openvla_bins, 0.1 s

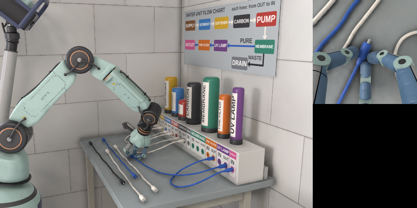R -103 227 1430, -33 75 58, 83 -6 56, 14, tips 0 -19 147, 6 9 144, -12 9 143. Base. Camera 523, 0 -98 -20

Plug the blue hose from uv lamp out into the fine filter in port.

127 130 129 128 129 128 22 128 128 128 128 128 128 128 128 128 128 128 128
